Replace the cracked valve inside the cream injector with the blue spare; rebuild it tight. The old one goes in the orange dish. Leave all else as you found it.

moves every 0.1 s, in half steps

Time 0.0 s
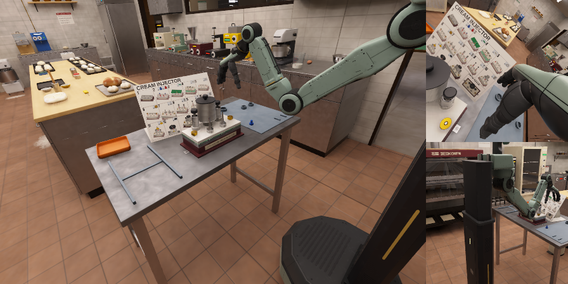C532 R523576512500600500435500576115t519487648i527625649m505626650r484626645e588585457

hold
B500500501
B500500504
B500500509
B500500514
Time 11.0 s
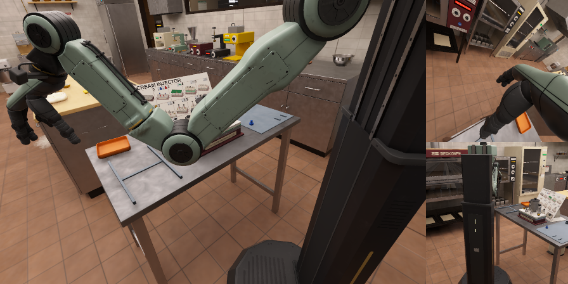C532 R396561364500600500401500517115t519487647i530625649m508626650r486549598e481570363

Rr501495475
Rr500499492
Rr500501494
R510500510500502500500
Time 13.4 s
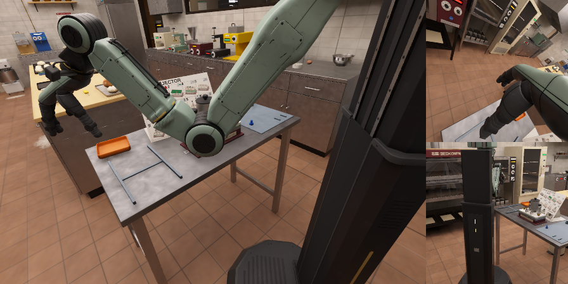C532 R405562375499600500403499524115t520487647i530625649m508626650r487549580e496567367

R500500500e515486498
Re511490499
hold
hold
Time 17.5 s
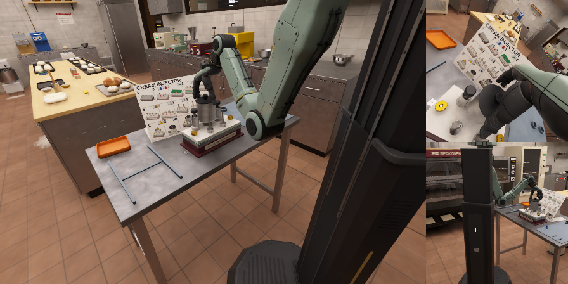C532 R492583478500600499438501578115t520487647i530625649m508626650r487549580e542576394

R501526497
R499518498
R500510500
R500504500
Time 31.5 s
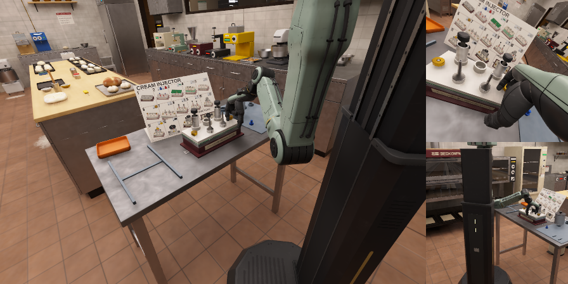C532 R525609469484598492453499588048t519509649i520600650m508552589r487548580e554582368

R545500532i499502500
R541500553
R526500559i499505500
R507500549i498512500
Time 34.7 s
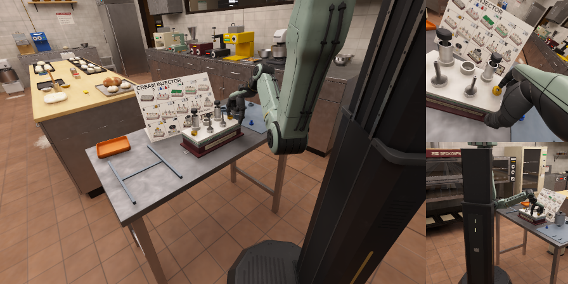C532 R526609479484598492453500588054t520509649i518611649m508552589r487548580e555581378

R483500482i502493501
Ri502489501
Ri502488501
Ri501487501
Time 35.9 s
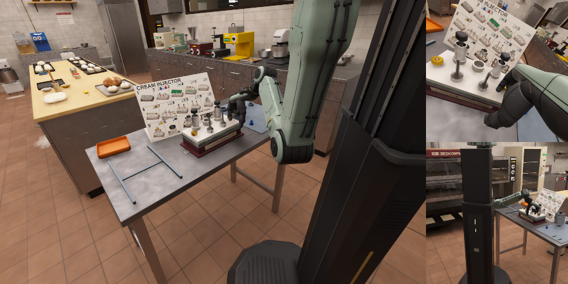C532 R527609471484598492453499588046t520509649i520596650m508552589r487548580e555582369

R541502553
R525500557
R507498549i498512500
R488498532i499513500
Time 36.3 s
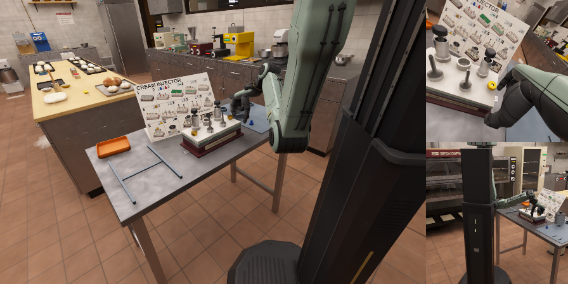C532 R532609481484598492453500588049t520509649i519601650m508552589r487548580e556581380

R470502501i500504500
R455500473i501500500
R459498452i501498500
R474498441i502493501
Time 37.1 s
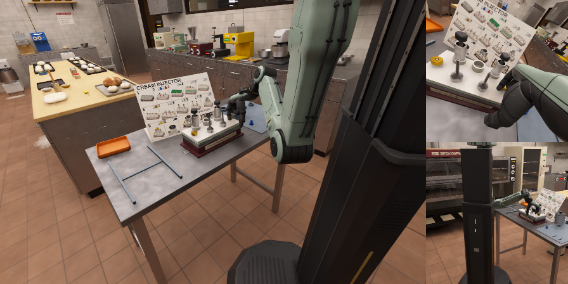C532 R527609471484598492453499588049t520509649i520601650m508552589r487548580e555582369

R543502552
R526500559i499505500
R507500549i498512500
R489498534i499514500
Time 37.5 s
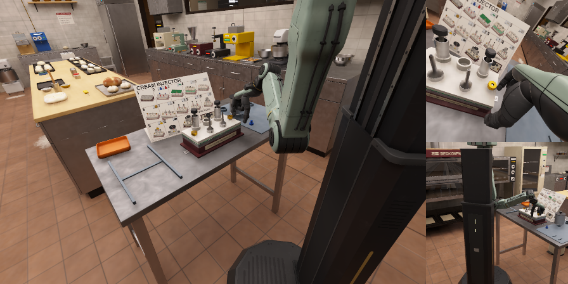C532 R532609481484598492453500588050t520509649i519603650m508552589r487548580e556581379

R470500503i499506500
R454498471i500499500
R459498452
R475500443i502493500
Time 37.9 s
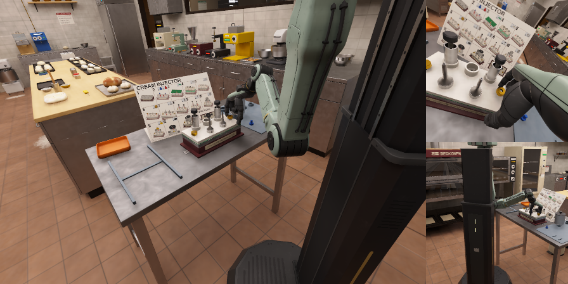C532 R524609476485598492453500588055t519509649i519613649m508552589r487548580e554581376

R493500447i502487501
R510500460i501487501
R528500496i500497500
R545502532i500501500
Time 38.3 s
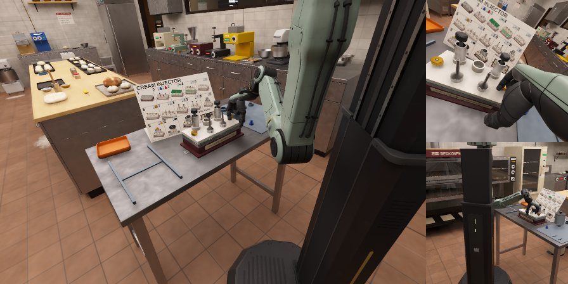C532 R527609471484598492453499588048t520509649i520600650m508552589r487548580e555582369

R541500553i499503500
R526498559i499505500
R507500549i498512500
R489500534i499514500
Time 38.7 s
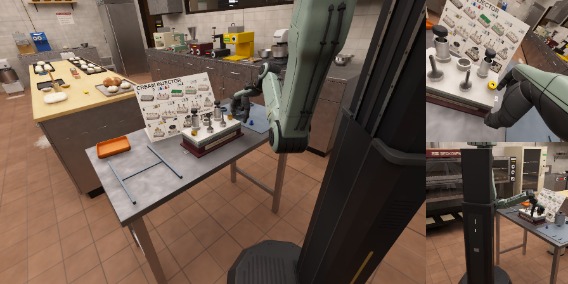C532 R532609481484598492453500588050t520509649i519603650m508552589r487548580e556581380

R471500502i500505500
R454498471i500499500
R459498452
R474500441i502493501
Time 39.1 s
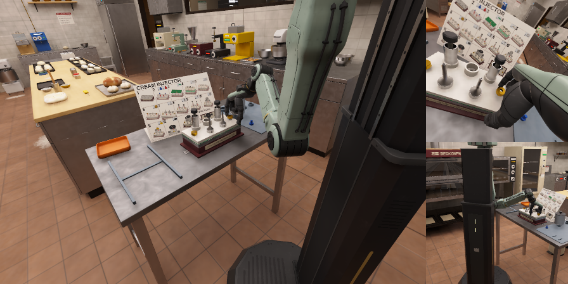C532 R524609476484598492453500588055t519509649i519614649m508552589r487548580e554581376

R493500447i502487501
R510500460i501487501
R528500496i500497500
R545502532i500502500
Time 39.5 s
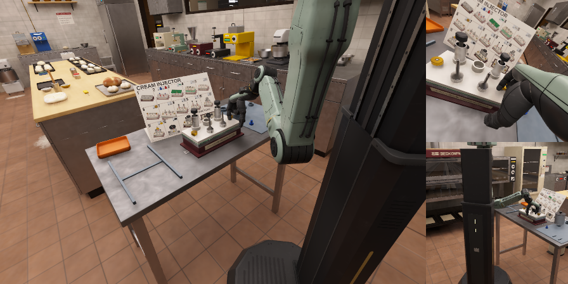C532 R526608470484598493453499588048t520509649i520600650m508552589r487548580e555582369

R541500553
R526498559i499505500
R508500551i498512500
R489500534i498514500
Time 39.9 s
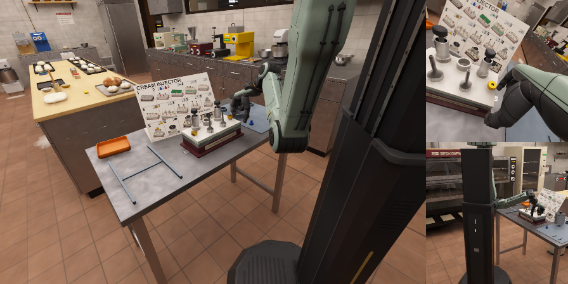C532 R532609481484598492453500588050t520509649i520603650m508552589r487548580e556581380

R469500502i499505500
R455498473i500499500
R463498468
R483500482i502493500
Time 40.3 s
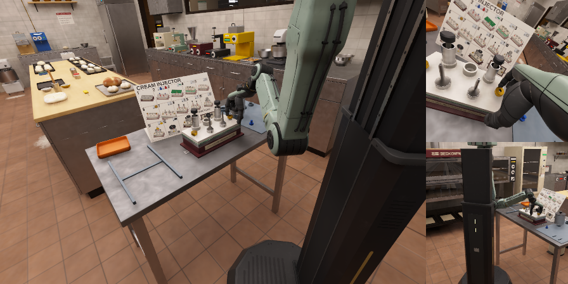C532 R525608478485598492453500588054t520509649i518612649m508552589r487548580e554581377

Ri502489501
Ri502488501
Ri502488501
Ri501487501
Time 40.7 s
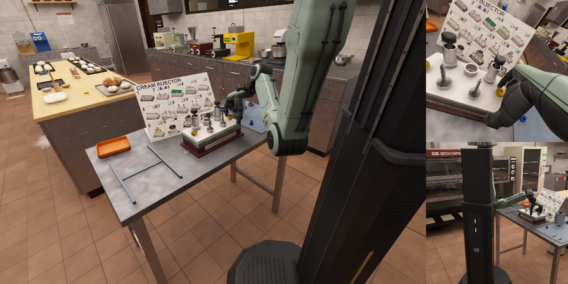C532 R524609478484598492453500588053t519509649i520609650m508552589r487548580e554581377

R502500495i500486500
R499500478i500486500
R496500456i500486500
R503500452i499488500
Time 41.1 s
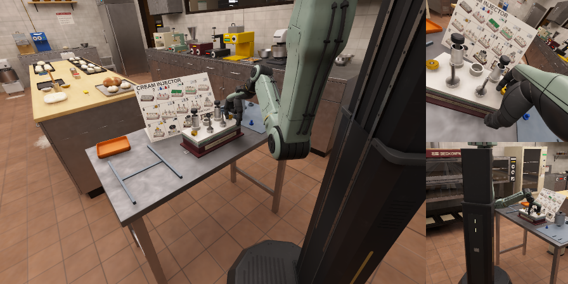C532 R523609472484598492452500588046t520509649i521595650m508552589r487548580e554581373

R510498465i499499500
R526500497i499507500
R543502531i499508500
R541502553i500506500
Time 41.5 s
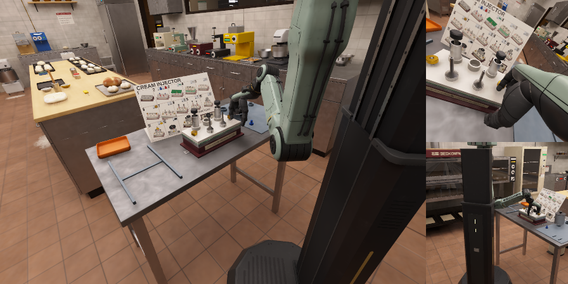C532 R530608474484598492453499588046t520509649i520595650m508552589r487548580e555582372

R527500556
R507500549i499513500
R488502532i499509500
R470500501i500502500
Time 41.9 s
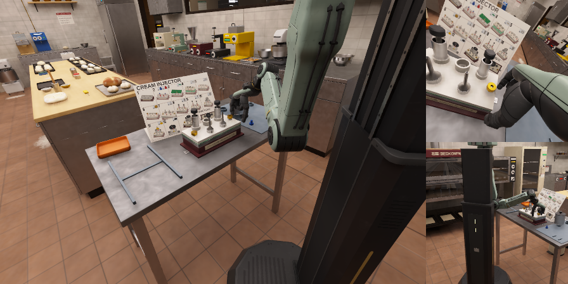C532 R531609482484598491453500588051t520509649i519606650m508552589r487548580e555580381

R456498470i500499500
R459498452i500498500
R475500443i501493501
R495502450i501489501
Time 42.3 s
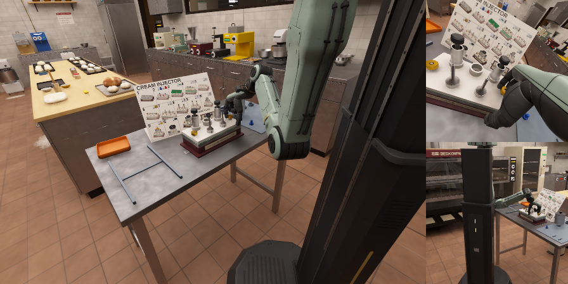C532 R523608472485598492453500588051t519509649i520605650m508552589r487548580e554581373

R510500465i500493500
R528500496i500499500
R544502530i500502500
R542502550
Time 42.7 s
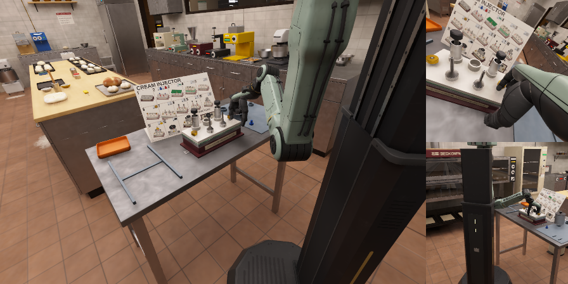C532 R530608473484598492453499588046t520509649i521596650m508552589r487548580e555582371

R526500559
R506500552i498511500
R488500532i499510500
R469500515i500503500
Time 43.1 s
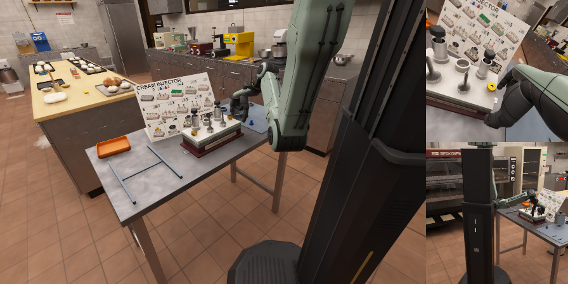C532 R531609483484598491453500588051t520509649i519606650m508552589r487548580e555580381

R454498503i500499500
R462498498
R484500500i500498500
hold
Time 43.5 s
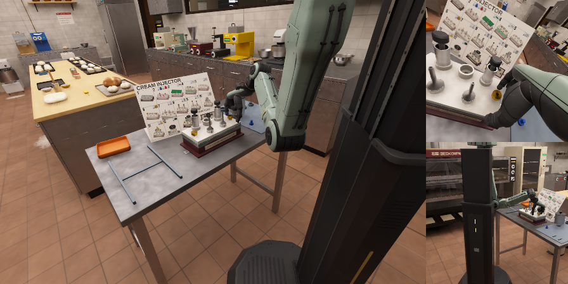C532 R524609483485598492453500588050t519509649i519604650m508552589r487548580e554580382

R500500500
Rt500501500
R498500501t500504500i500497500
R498500504t500508500i500493500
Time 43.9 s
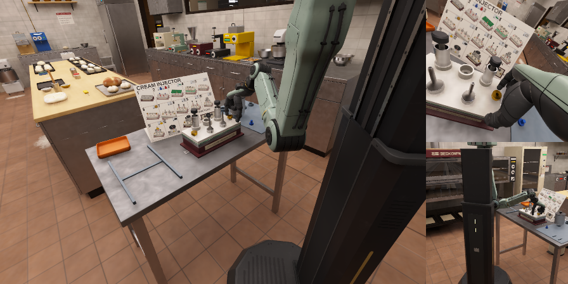C532 R524609483484598492453500588047t519511649i519602650m508552589r487548580e554580382

R497500506t500510500i500490500
R497502506t500511500i500489500
R497502506t500510500i500489500
R495502507t500501500i500497500
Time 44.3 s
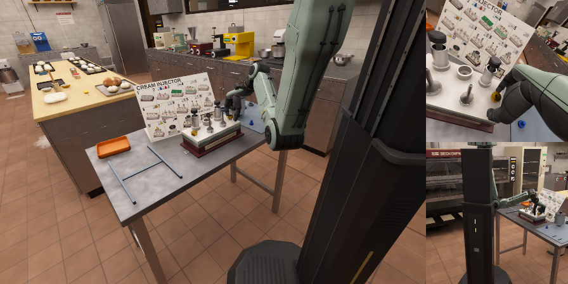C532 R523609485484598492453500588028t519524649i519589650m508552589r487548580e554580383

R495500507t501513498i502485497m500500498r500501498
R497500506t503532491i505467490m500500496r500500496
R497500506t505547482i508454481
R498504504t499490502i499505501m500500499r500500499
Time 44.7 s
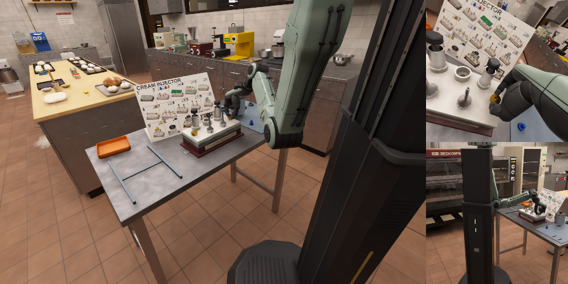C532 R522609486484598492453500588009t521537646i521578648m508552585r487548576e554580385

R497502502t498488503i498508502m500500503r500500504
R498502501t498487503i498509502m500500503r500500504
Rt499494501i499505501m500500503
Rt501500500i500500501
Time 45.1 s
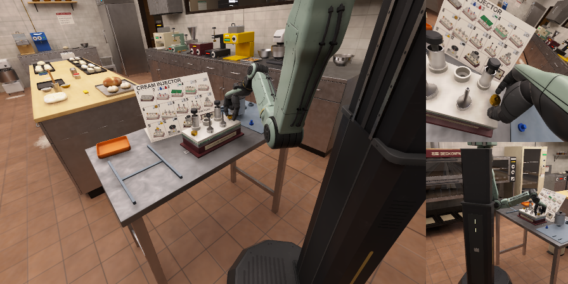C532 R522609487484598492453500588025t519525649i519587650m508552589r487548580e554580385

Rt500505500i500499500
Rt500507500i500495500
Rt500506500i501492500
Rt500506500i501493500
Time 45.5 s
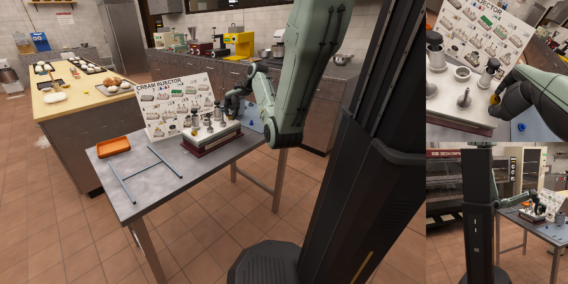C532 R522609487484598492453500588015t519532649i520581651m508552589r487548580e554580385

Rt500505500i501493500
Rt500505500i501493500
Rt500502499i500495499
Rt501507498i501491497m500500498r500500498
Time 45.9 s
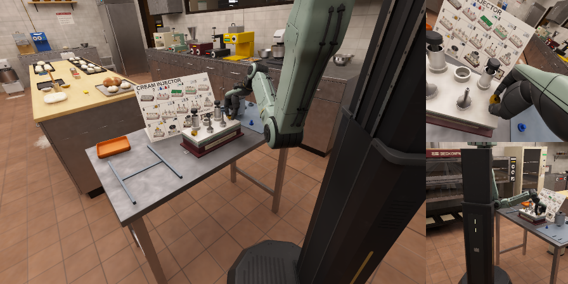C532 R522609487484598492453500588012t519534649i520578651m508552589r487548580e554580385

Rt501512496i502487495m500500496r500500496
Ri502486496
Rt501513496m500500496r500500496
R499496498t501513497m500500496r500500497
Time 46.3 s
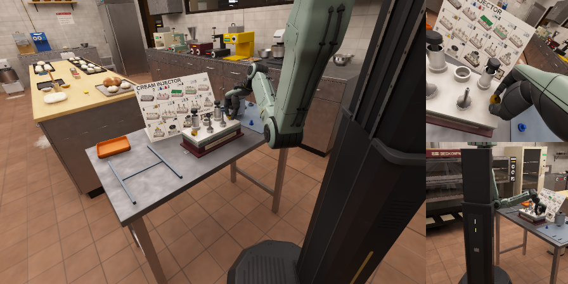C532 R522609487484598492453500588010t520536648i520577650m508552584r487548575e554580385

R500492500m500500496r500500497
R500488500t501512497i502486496m500500496r500501497
R500484500
R502480499m500500496r500501497
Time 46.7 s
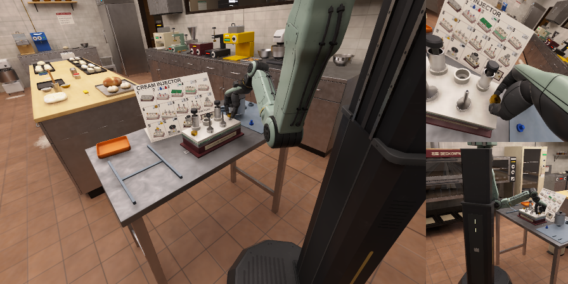C532 R522607487484598492453500588011t519535648i521577650m508552580r487549571e554579386

R504476500
R518480499m500501497r500501497
R536488498
R554494497
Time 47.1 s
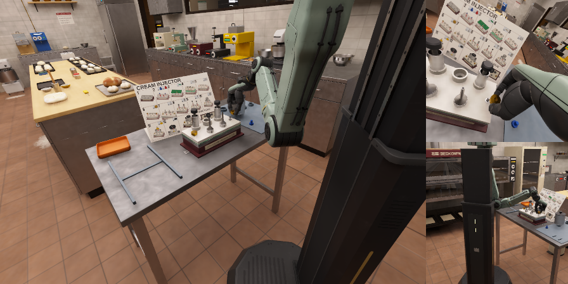C532 R528603486484598492453499588011t520535648i521577650m508553576r487550568e554579386

R567496497m500501499r500502499
R579510497
R586528497499500498500
R566550495
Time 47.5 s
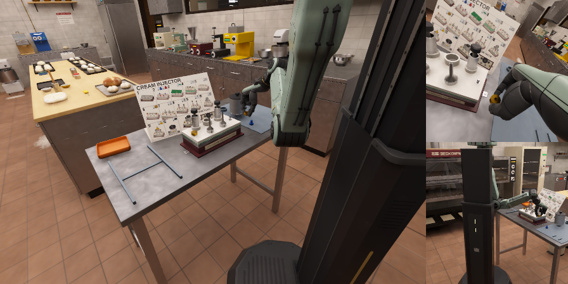C532 R543606486484598492453500588011t520535648i521577650m508554576r487552567e558579386

R535568496
R511572499
R502566499
R500554500
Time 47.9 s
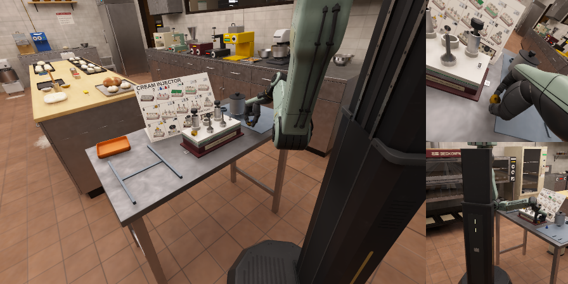C532 R548622485484598491453500588011t520535648i521577650m508554576r487552567e559580383

R500544500
R500534500
R499526498
R499520498
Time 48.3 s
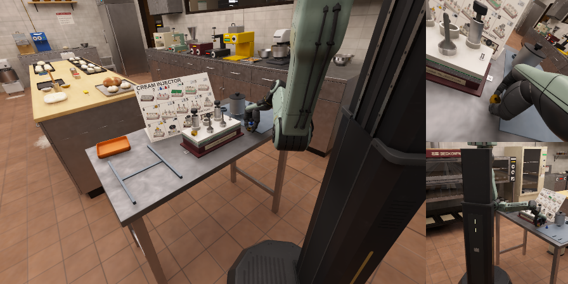C532 R548629485485598491453500588011t520535648i521577650m508554576r487552567e558580382

R500516500
R500508500
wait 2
R500502500t500508498i501491498
Rt500502500i500498500
Rt500499500i500501500
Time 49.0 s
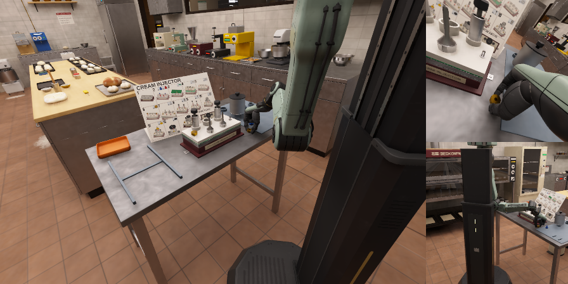C532 R548631485485598492453500588013t520534649i520578650m508554576r487552567e558580382

hold
Rt500499500i500501500
Rt500499500i500501500
Rt500496500i499504500
Rt500491500i499508499m500499505r500498504
Rt500487500i499513499m500499507r500497507
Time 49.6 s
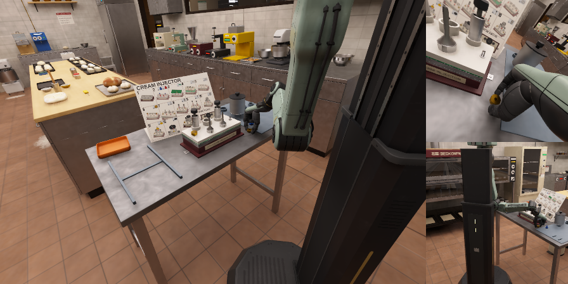C532 R548631485485598492453500588018t520531648i520582650m508554577r487552568e558580382

Rt500483499i499514499m500500507r500497508
Rt500481499i500511500m499500507r500499507
Rt500481499i500508501m499500506r500499505
Rt500482499i500509501m500499505
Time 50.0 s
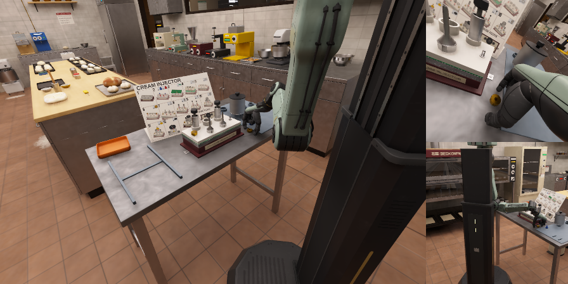C532 R548631485485598492453500588047t520509648i519597650m508553586r487549578e558580382

Rt499497500i500509500r500500502
Rt499505501i500507500
Rt500508501m500500501
Rt500502501i500503500
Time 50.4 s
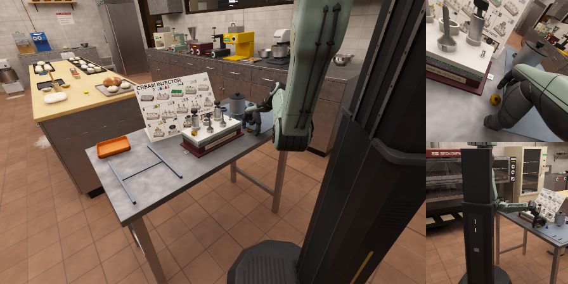C532 R548631485485598492453500588054t519506648i519605650m508552589r487549580e558580381

Rt501505501i501495500m500500499r500500499
Rt501510500i501488500m500500496r500500497
Rt501514500i501485500r500500496
R499496498t500513500m500500496
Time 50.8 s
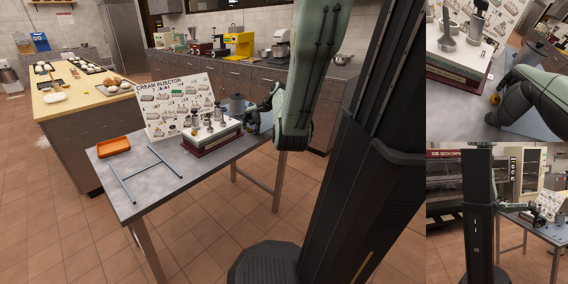C532 R548631485485598492453500588040t520515649i520595650m508552586r487549577e558580382

R499482498t500504500i500498500m500500496r500500497
R500466500t499495500i499506500m500500504r500500504
R501450502t500490500i499510500
R498438501t499490500i499509500
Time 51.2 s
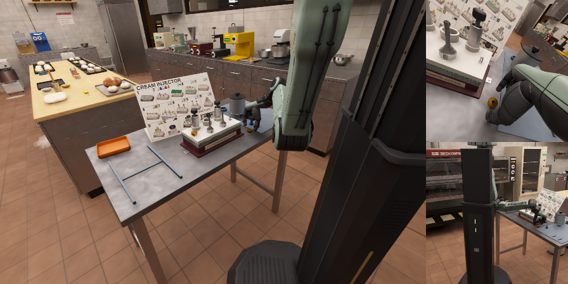C532 R548624485485599492453500588041t519515649i520598650m508552588r487548579e558580382

R493426504t500494500
R486416508
R478408515
R468404516
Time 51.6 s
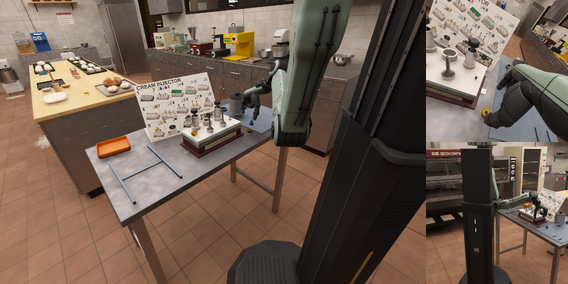C532 R545606487485599492453500588049t520509649i519603650m508552589r487549580e559579387

R459404514500498500500
R451410507502498496500
R436424488505496493500
R422444468507492489500
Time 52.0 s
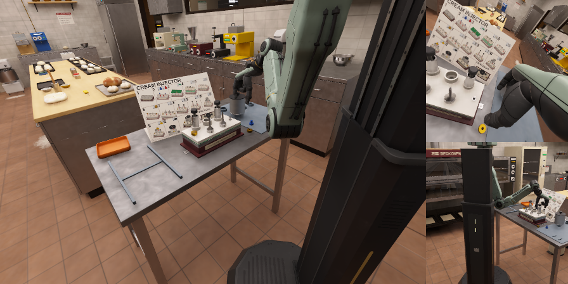C532 R534586488488599494452499588049t520509649i519603650m508552589r487549580e556577395

R416468449510490485500
R414486436512488481500
R416494433513488483500
R420498435513490483500
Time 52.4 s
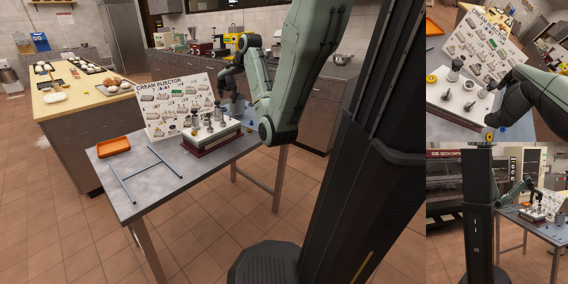C532 R516582476502600503445498583049t520509649i519603650m508552589r487549580e550579386

R422502439512490484500
R424502439512490484500
R428502442512490484500
R428502442510490485500
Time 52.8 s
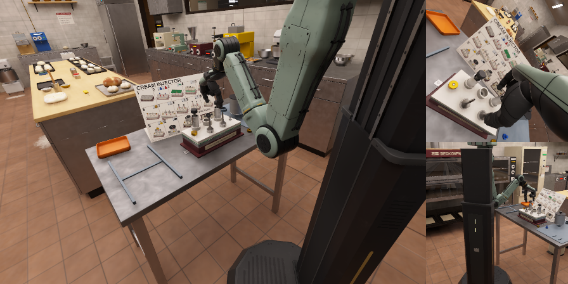C532 R499582463515598514439498579049t520509649i519603650m508552589r487549580e546581377

R429506444510490485500
R429514444510490485500
R433528446510490485500
R450558460507494489500
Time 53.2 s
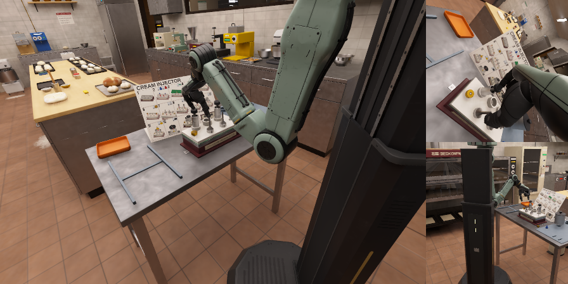C532 R484585451525594523433500574049t520509649i519603650m508552589r487549580e544581372

R469582474504496495500
R488588486
R499582498
R501568502
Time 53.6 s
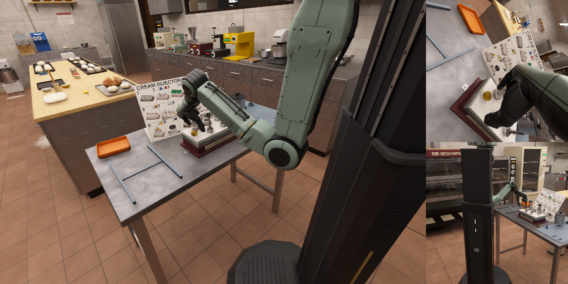C532 R480603448528593525432500573049t520509649i519603650m508552589r487549580e550582366

R500552500
R500526500
R503508501
hold
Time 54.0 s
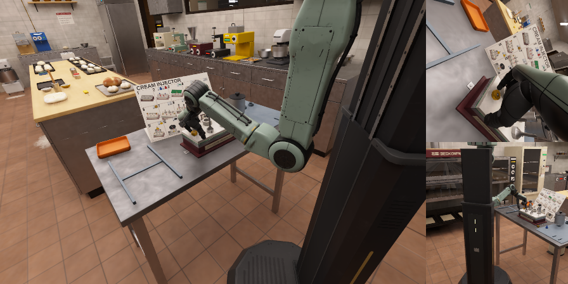C532 R480610448527593525432500573049t520509649i519603650m508552589r487549580e553582364

hold
R507500459
R517500424
R523500434
